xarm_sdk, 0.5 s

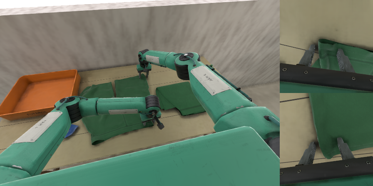R 789 -190 14, 0 0 -100, -4 100 0, 53. L 378 -130 15, 0 0 -100, -9 100 0, 54. Base. Head -12 52. Camera 128 -17 658, 60 -13 -79, -21 -98 0
right.set_servo_cartesian([788.6, -190.3, 14.2, 179.8, -0.2, -178.0])
right.set_gripper_position(413)
left.set_servo_cartesian([377.8, -129.7, 15.1, -180.0, -0.2, -175.0])
left.set_gripper_position(418)
base.move(0.0, 0.0, 0.0)
head.move(-12.0, 51.9)

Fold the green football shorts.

right.set_servo_cartesian([787.8, -186.1, 10.8, 180.2, -0.4, -178.0])
right.set_gripper_position(305)
left.set_servo_cartesian([378.3, -125.0, 12.3, -179.7, -0.4, -175.0])
left.set_gripper_position(289)
base.move(0.1, 0.0, 0.0)
